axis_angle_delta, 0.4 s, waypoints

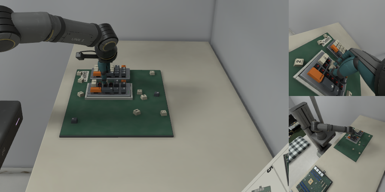R 454 214 51, 0 0 -100, 4 100 0, 5, tips 14 26 105, 13 50 105, 6 37 53. Base. Camera 520 -911 607, 5 87 -48, 100 -4 3

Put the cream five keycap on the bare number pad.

position: 0.0 0.1 0.4; rotation: -0.73 0.41 0.54 0.1; gripper: 1.0; thumb: 0.0 -0.3 0.0; index: 0.0 0.5 0.0; middle: 0.0 0.0 0.0
base: 0.0 0.0 0.0
